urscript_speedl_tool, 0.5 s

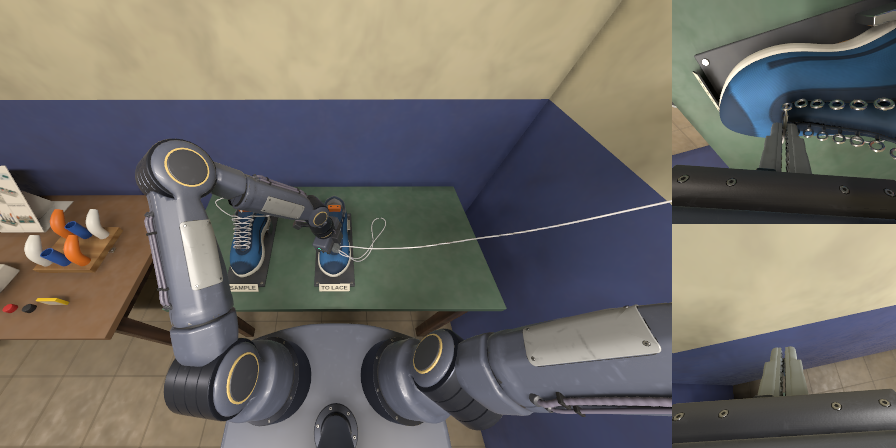R 634 170 231, 64 77 -9, -14 0 -99, 3. L -1 683 390, 28 96 3, 34 -13 93, 4. Base. Head 0 54. Camera 803, 0 81 59, 100 0 0

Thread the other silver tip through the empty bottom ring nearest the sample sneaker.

speedl(in_tool([0.000, 0.000, 0.001, 0.00, 0.00, 0.00]), a=5) # right
rq_move(255) # right
speedl(in_tool([0.022, 0.004, 0.003, -0.06, 0.22, -0.19]), a=5) # left
rq_move(255) # left
set_base([0.000, 0.000, 0.000])
set_head([0.00, 0.00])
